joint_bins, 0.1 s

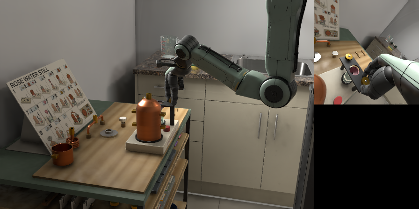R joints 17 -10 123 -26 -87 44, 432 -190 1016, 0 1 -100, 41 -91 0, 21, tips 19 35 149, 31 75 151, 8 76 149, -13 52 68. Torso joints 838. Base. Camera 137 1228 1504, 23 -91 -33, -97 -25 1

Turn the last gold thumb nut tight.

121 136 120 116 108 157 14 128 127 129 128 128 128 128 128 128 128 128 128 128 128 128 128
